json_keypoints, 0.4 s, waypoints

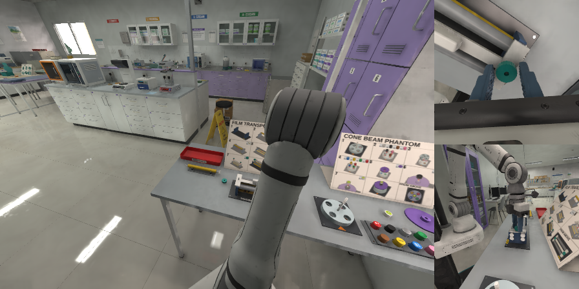R 255 -389 93, 0 0 -100, -17 -98 0, 35. Base. Camera 0 105 638, 72 -42 -55, -51 -86 0
{"arm": {"points": [255.2, -388.0, 212.6, 260.2, -361.6, 92.5, 250.6, -415.6, 92.8]}, "base": [0.0, 0.0, 0.000]}

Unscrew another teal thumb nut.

{"arm": {"points": [254.9, -387.5, 213.0, 271.2, -374.1, 92.9, 239.5, -402.9, 93.0]}}
